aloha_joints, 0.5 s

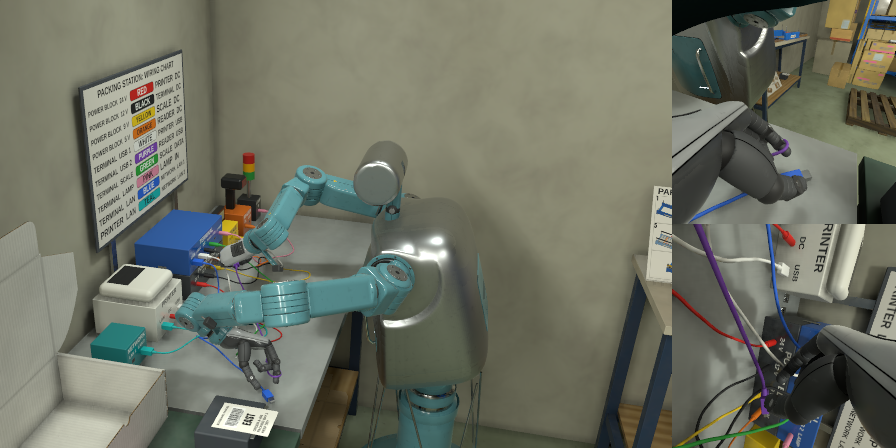R joints 123 -7 -99 85 59 -105 42, 571 5 107, 21 -74 -64, 91 39 -16, 8, tips 15 31 124, 15 64 125, 6 44 74. L joints 134 55 -138 94 -50 115 87, 361 418 42, -48 52 -71, 73 68 0, 17, tips 15 -24 125, 16 -69 126, 7 -43 74. Torso joints 142. Base. Camera -3 1637 974, 16 -90 -40, -98 -19 4
[2.336, 0.965, -2.405, 1.636, -0.871, 1.999, 1.521, 0.18, 0.015, -0.024, 0.125, 0.016, -0.069, 0.126, 0.007, -0.043, 0.074, 2.144, -0.125, -1.723, 1.480, 1.027, -1.831, 0.740, 0.08, 0.015, 0.031, 0.124, 0.015, 0.064, 0.125, 0.006, 0.044, 0.074, 0.142, 0.000, 0.000, 0.000]

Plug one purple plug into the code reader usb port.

[2.331, 0.964, -2.405, 1.635, -0.874, 1.997, 1.518, 0.18, 0.015, -0.024, 0.125, 0.016, -0.068, 0.125, 0.007, -0.043, 0.074, 2.074, -0.119, -1.717, 1.504, 0.949, -1.841, 0.764, 0.10, 0.015, 0.030, 0.124, 0.015, 0.064, 0.125, 0.006, 0.044, 0.075, 0.143, 0.000, 0.000, 0.000]
